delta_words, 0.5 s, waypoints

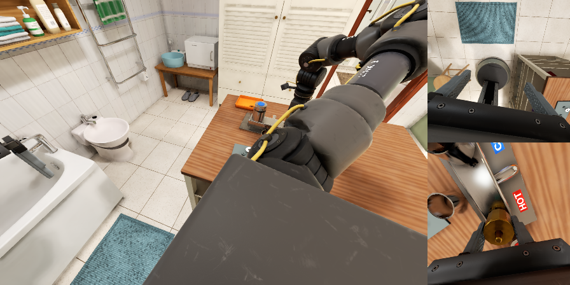R 358 456 586, 0 100 0, 61 0 79, 51. L -354 258 121, 0 100 0, 52 0 86, 110. Base. Head -59 46. Camera 543, 0 72 70, 100 0 0

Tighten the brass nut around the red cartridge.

R up 1 cw 66 close 10 L right 0 B500500500
